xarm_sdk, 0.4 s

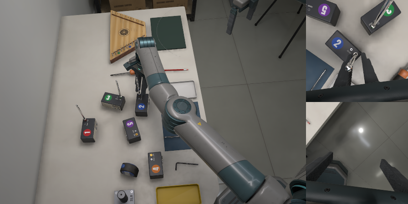R 721 -335 212, 0 0 -100, 0 -100 0, 128. L 813 192 74, -4 22 -97, 99 13 -1, 23. Camera 228 550 1126, 41 -30 -86, -64 -77 -4
right.set_servo_cartesian([720.9, -335.0, 212.4, 180.0, 0.1, 0.0])
right.set_gripper_position(850)
left.set_servo_cartesian([813.3, 192.1, 74.1, -179.6, -13.1, 97.2])
left.set_gripper_position(150)

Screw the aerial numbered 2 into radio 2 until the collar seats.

right.set_servo_cartesian([720.8, -335.1, 212.2, 179.9, 0.1, 0.0])
left.set_servo_cartesian([813.7, 192.1, 73.5, -179.9, -13.4, 102.4])
left.set_gripper_position(0)
